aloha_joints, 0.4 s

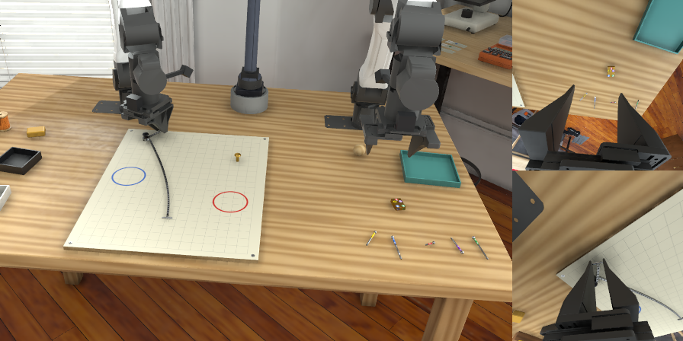R joints 27 -12 137 55 89 50, 200 -190 20, 0 1 -100, 40 91 1, 19. L joints 1 23 76 79 90 1, 400 297 118, 4 1 -100, 0 100 1, 75. Camera 1265 92 622, -83 -4 -55, -8 100 3
[0.013, 0.396, 1.319, 1.382, 1.579, 0.012, 1.00, 0.463, -0.210, 2.384, 0.962, 1.561, 0.879, 0.25]

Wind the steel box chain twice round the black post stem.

[0.013, 0.396, 1.319, 1.382, 1.579, 0.012, 1.00, 0.486, -0.233, 2.434, 0.937, 1.561, 0.906, 0.20]
